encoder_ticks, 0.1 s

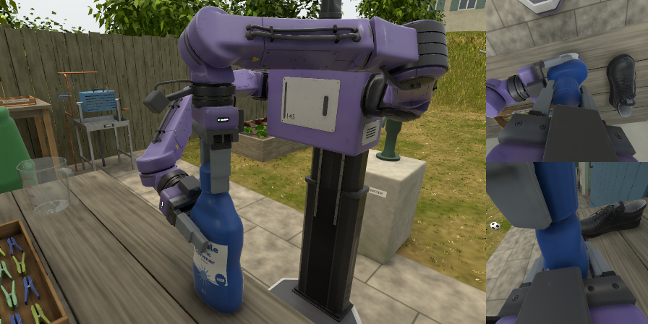R joints 97 -6 37 45 60 -60 -95, 614 158 143, -2 94 -34, 100 2 0, 68. L joints 113 22 70 63 79 110 -20, 614 151 247, 0 0 -100, 37 93 0, 49. Torso joints 785. Camera 894 507 437, -66 -67 -34, -72 70 1
3154,1976,2474,2559,2734,1363,971,68,3338,2303,2839,2766,2944,3295,1816,49,785

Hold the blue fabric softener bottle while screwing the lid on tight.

3154,1975,2474,2558,2733,1363,970,56,3344,2300,2823,2766,2963,3284,1391,39,785
